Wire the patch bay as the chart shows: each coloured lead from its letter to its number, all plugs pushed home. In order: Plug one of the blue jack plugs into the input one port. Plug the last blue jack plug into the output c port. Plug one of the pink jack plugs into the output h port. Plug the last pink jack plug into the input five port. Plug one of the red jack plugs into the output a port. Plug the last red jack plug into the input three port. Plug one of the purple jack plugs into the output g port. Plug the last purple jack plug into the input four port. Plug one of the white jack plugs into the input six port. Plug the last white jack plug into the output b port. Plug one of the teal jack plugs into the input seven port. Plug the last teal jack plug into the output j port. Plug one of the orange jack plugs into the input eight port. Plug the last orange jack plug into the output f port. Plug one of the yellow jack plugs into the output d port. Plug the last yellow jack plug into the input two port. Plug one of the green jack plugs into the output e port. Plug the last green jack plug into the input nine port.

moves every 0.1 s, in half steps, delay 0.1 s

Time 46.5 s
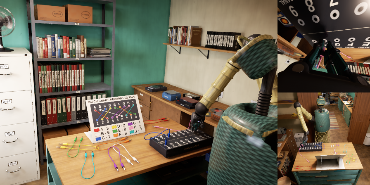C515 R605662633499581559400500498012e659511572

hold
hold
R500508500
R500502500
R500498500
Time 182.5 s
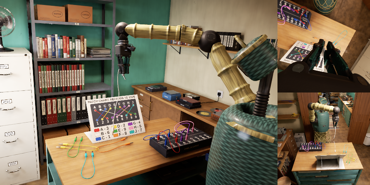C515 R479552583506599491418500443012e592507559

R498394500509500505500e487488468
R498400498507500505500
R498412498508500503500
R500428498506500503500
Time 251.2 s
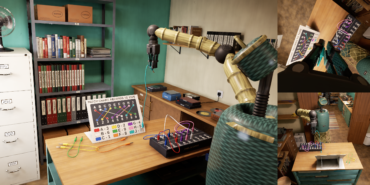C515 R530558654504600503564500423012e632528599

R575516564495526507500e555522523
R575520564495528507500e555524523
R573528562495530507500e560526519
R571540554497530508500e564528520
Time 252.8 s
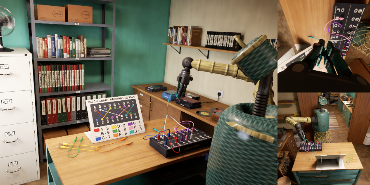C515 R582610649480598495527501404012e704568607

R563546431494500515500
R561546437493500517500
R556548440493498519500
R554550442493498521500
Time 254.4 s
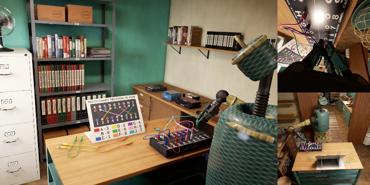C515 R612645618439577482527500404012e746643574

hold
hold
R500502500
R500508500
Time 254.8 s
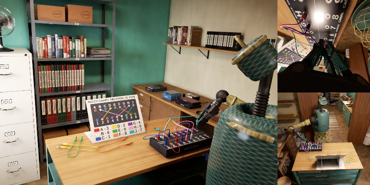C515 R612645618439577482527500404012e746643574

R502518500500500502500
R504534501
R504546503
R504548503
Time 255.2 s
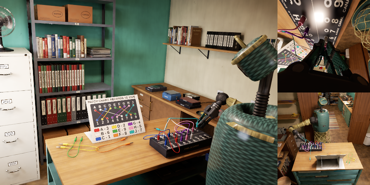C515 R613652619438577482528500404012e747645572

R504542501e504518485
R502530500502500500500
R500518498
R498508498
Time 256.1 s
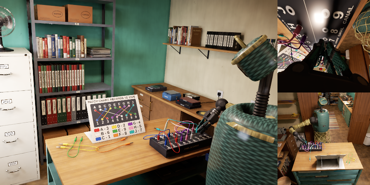C515 R613660619438577482528500404012e748648569

R500510498
R500510500
R498510500
R498508498500500498500
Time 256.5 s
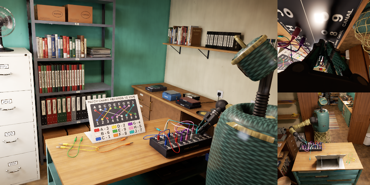C515 R613662619438577483528500404012e748648568

R500508498502500488500
R502506498506500477500
R500502498509500469500
R500502498509500467500
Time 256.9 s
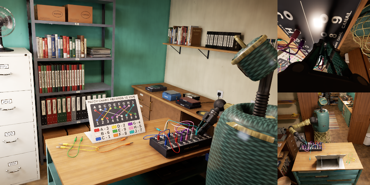C515 R613664619449585486527501404012e747640574

R502504500509498467500
R502504500507498467500
R502504498508500465500
R502506498509500467500
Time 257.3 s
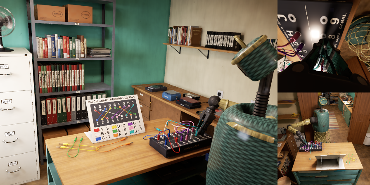C515 R613664619470595492528500404012e742627584

R502510498506500473500
R502514498503500478500
R504518499502500484500
R504522499
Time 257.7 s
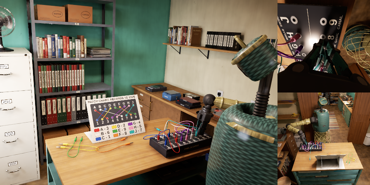C515 R612664619482598496527501404012e738620589

R504526499
R504528499
R504524499
R504520499
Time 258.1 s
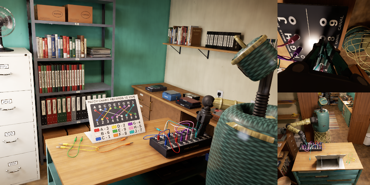C515 R612666619483598496527501404012e738620590

R504518499
hold
hold
R500500502500500500500
hold
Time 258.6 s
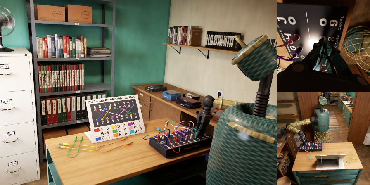C515 R612666619483598496527501404012e738620589

hold
hold
R498498498500500500500
hold
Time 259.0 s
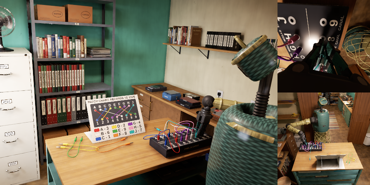C515 R612666619483598496528500404012e738619590

hold
hold
R500500500500500500511
hold
hold
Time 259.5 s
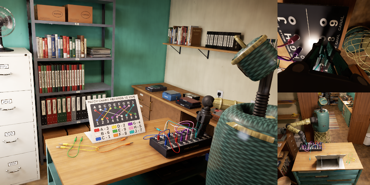C515 R612666619483599496528501404024e738619590

R498498498
R500498498
R504498499500500498500
R510492502501500496500
R510464504501498496500
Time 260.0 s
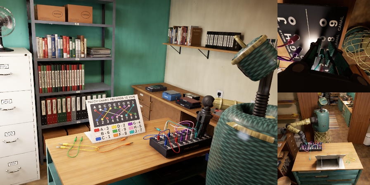C515 R613666619484599496528500404023e738620590

R507434509501494496500
R493412517503486494500
R478406523504476490500
R457416532506466485500
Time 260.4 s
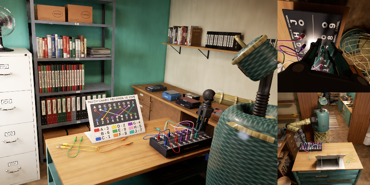C515 R613651622488599496535501406023e733612595

R441434541509456481507
R434454544513450480500
R434470544515448480500
R436478545519446483500
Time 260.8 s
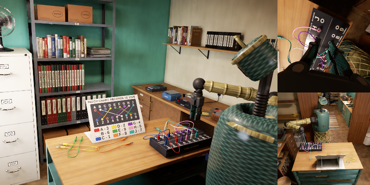C515 R600638631503600502565500424030e714589607

R436484547521446485500
R436490545523446485500
R436494545524444488500e440462519
R439496543526444492500
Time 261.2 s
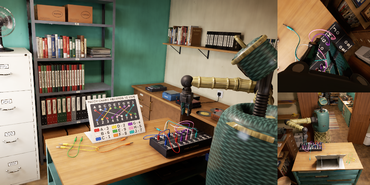C515 R586635641511597520590499457030e697576613

R441496543527444496500
R441498543529442498500
R439498541528442500500
R439500541528444504500e499510504
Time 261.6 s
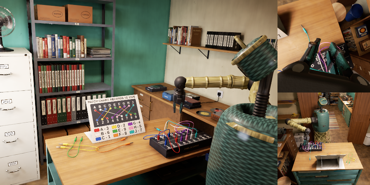C515 R572634651501591542600499499030e691572614

R439506543527444508500e505522505
R438516545527442510500e510526504
R438524545524444512500e510530504
R441546543522450514500
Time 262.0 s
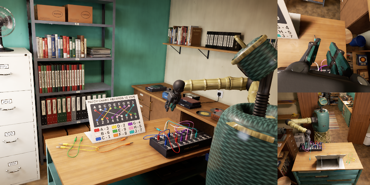C515 R558636660477581554592499540030e690576615

R447566542518458515500
R461590532512468512500
R474604522507480507500e490540513
R484600510505490505500
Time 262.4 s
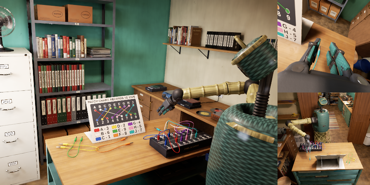C515 R547653669456573553577499564030e687583618

R493592505503494505500
R498574500
R502558498
R502538498
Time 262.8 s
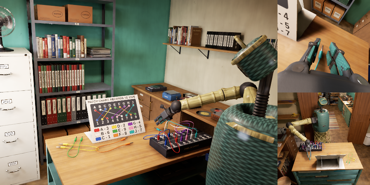C515 R546671670453571553574499567030e683588620

R502522498
R500508498
hold
hold
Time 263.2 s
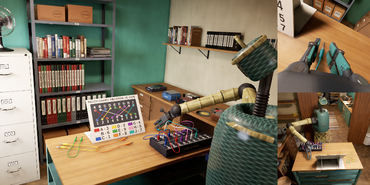C515 R546675670453571553574500567030e683589620

hold
R500502502500502500500e504508501
R499506504500504500500
R499510504500504500500
R500508502
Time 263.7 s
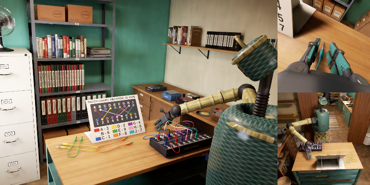C515 R546677670454571553576500566030e682590621

R500510498
R500510498
R500510498
R500510498
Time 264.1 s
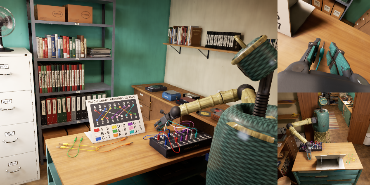C515 R546679671454571554576500565030e682591621

R500510498
R498510500
R500498500
R500498500
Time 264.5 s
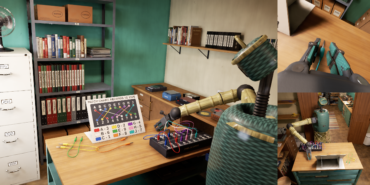C515 R546680671454571554576500565030e681591621

hold
hold
hold
hold
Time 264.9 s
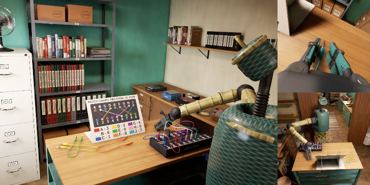C515 R546680671454571554576500565030e681591621

R498500498500500500469
hold
hold
R500498500
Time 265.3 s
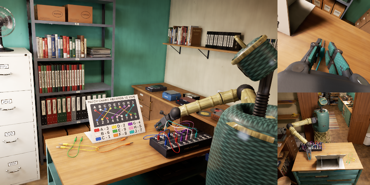C515 R546680671454571554576500565013e681591621

hold
hold
hold
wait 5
Re488480500
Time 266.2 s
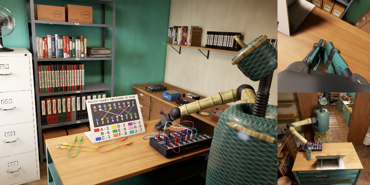C515 R546680671454571554576500565012e681591621

Re478454499
Re472446498
R500496498e468446497
Re466442495
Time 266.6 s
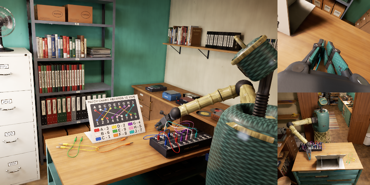C515 R546680670453571553576500566012e676580621

R500498500e460440494
R500498500500502500500e461440492
R500498500e457442491
Re455442489
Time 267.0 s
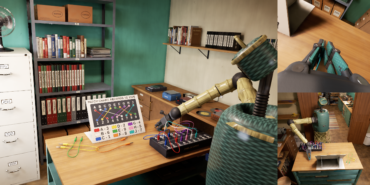C515 R546680670453570554576501565012e668568619

R500498500e449446488
Re450446486
R500498500e450450486
R500498500e450454484
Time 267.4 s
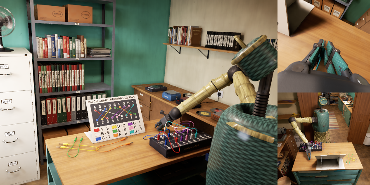C515 R546680671453571553576501565012e658557616

R500498500e448458484
Re450462484
R500498498e465474489
Re485486494
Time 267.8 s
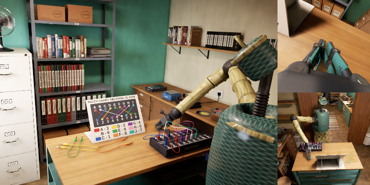C515 R546680670454571553576500565012e649549613

hold
hold
hold
R500488500e507494497
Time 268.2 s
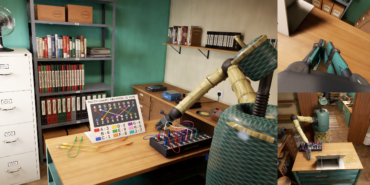C515 R546680670454571553576500565012e648548613

R500476500e509488493
R500456498e501466482
R500438498498502498500e485440465
R500416500495502495500e458406443
